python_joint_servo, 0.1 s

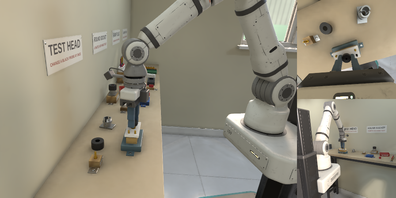R joints -3 28 102 0 50 -149, 588 31 79, -1 0 -100, -46 -89 0, 27. Torso joints 409. Base. Camera 668 615 378, -20 -92 -35, -98 19 5
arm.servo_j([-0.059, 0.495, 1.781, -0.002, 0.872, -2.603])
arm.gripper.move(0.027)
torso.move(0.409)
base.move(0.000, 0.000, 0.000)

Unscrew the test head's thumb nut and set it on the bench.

arm.servo_j([-0.063, 0.499, 1.774, -0.006, 0.882, -2.902])
arm.gripper.move(0.016)
